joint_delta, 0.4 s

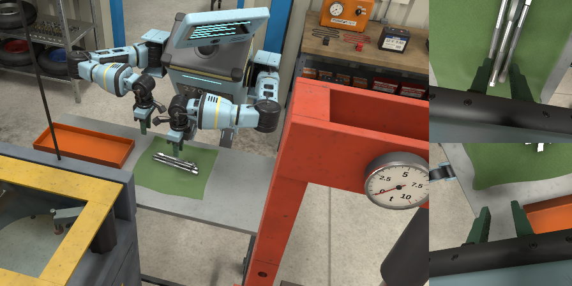R joints 128 47 -89 131 97 -91 -5, 383 -170 72, 0 0 -100, 100 0 0, 34. L joints 129 14 -91 97 97 -90 -11, 473 2 78, -1 0 -100, -100 6 1, 30. Torso joints 333. Base. Camera 1513 352 1072, -74 -15 -65, -26 96 8

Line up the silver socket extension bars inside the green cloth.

R498500499499498500499500 L463481479492460527475500
